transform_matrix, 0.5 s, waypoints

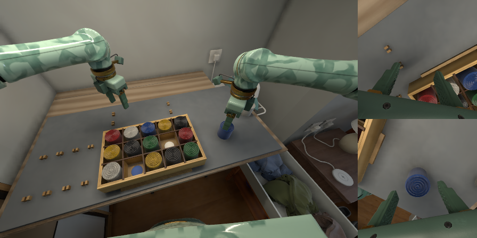R 436 -223 110, -1 1 -100, 83 -56 -2, 73. L 545 196 131, 0 0 -100, -57 -82 0, 63. Base. Camera 133 -7 491, 64 -6 -76, -9 -100 0
right matrix: 0.563 0.827 -0.014 0.436 0.827 -0.563 0.011 -0.223 0.001 -0.018 -1.000 0.110; gripper: 0.073
left matrix: 0.825 -0.565 0.002 0.545 -0.565 -0.825 0.003 0.196 0.000 -0.003 -1.000 0.131; gripper: 0.063
base: 0.000 0.000 0.000

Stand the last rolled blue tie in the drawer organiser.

right matrix: 0.563 0.826 -0.005 0.433 0.826 -0.563 0.000 -0.225 -0.003 -0.004 -1.000 0.073
